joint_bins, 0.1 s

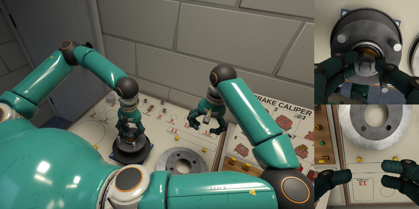R joints 108 99 -55 114 113 -105 -45, 419 -340 210, -1 0 -100, -1 100 0, 37, tips 0 -28 130, 12 26 131, -12 26 131. L joints 135 32 -77 111 -72 85 25, 328 -73 136, 0 1 -100, 12 -99 -1, 22, tips 0 19 145, 12 -19 146, -12 -21 146. Torso joints 374. Base. Camera -42 -337 710, 68 29 -67, 43 -90 5

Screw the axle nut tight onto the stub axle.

128 128 128 128 128 128 128 76 128 128 128 128 128 128 128 128 128 124 127 133 129 125 133 84 15 128 128 128 128 128 128 128 128 128 128 128 128 128
